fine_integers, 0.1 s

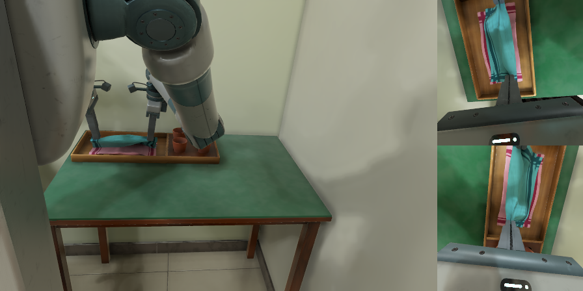R 694 -233 77, 11 11 -99, 99 -10 10, 2. L 712 -33 77, 9 -13 -99, -99 8 -10, 1. Base. Camera -385 -221 591, 86 -23 -45, -21 -97 9
69364,-23350,7682,-23123,-21024,-2513,239,71245,-3350,7707,20944,-22951,2496,91,0,0,0

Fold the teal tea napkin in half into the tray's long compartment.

70930,-23526,11188,-23428,-21171,-3202,0,72747,-3556,11209,21140,-23259,3208,0,-6,-2,-4
